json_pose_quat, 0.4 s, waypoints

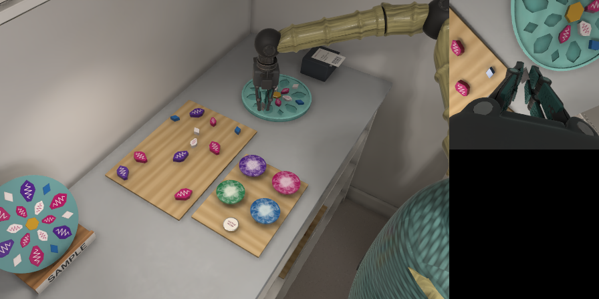R 747 -342 901, -1 1 -100, -74 -67 0, 14. Base. Camera 142 542 1823, 45 -51 -74, -75 -66 0
{"arm": {"position": [0.747, -0.342, 0.901], "rotation": [0.003, -0.914, 0.405, 0.004], "gripper": 0.014}, "base": [0.000, 0.000, 0.000]}

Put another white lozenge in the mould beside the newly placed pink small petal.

{"arm": {"position": [0.728, -0.415, 0.875], "rotation": [0.001, -0.921, 0.390, 0.005], "gripper": 0.000}}
